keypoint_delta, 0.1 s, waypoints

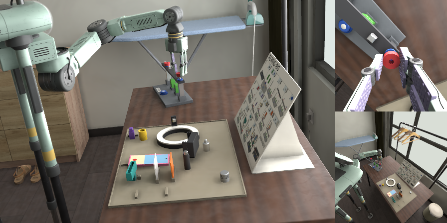R -13 564 1850, 0 100 0, 85 0 -52, 28. Base. Camera 1497, -4 38 93, 99 11 0

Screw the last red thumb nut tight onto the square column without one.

R500513499507500496492500505 B500500500
